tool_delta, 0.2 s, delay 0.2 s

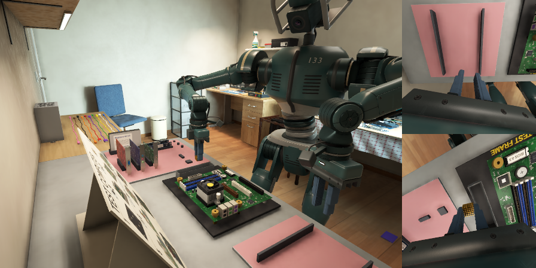R -6 369 860, 1 100 0, 35 0 -94, 23. L 279 312 452, 1 100 0, -29 0 96, 24. Base. Camera 443, 0 31 95, 100 -1 0

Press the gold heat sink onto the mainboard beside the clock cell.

R534577496500500481477 L500500500
